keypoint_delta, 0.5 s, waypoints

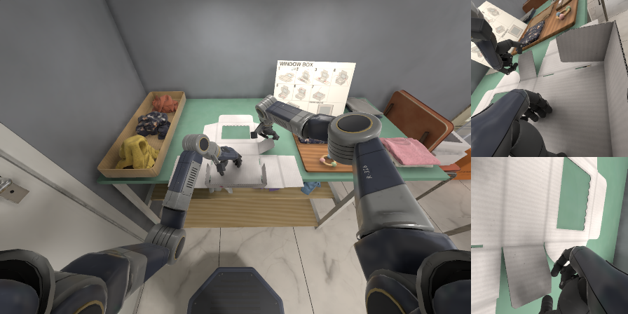R 179 538 590, 64 77 0, -54 46 70, 19, tips 15 24 106, 17 70 107, 6 44 65, -10 42 58, -22 42 52. L -24 568 429, 1 100 1, -82 1 -57, 67, tips 15 -6 124, 21 -87 125, 4 -88 126, -13 -87 122, -28 -90 109. Base. Head 0 49. Camera 584, 0 75 66, 100 0 0

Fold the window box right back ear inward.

R538483492448545502418535513t500493501i499510500m500499508r500498508l501497506 L500508500495498495503501500t500499500i499500500m500497500r500500500l500500500 B500500500
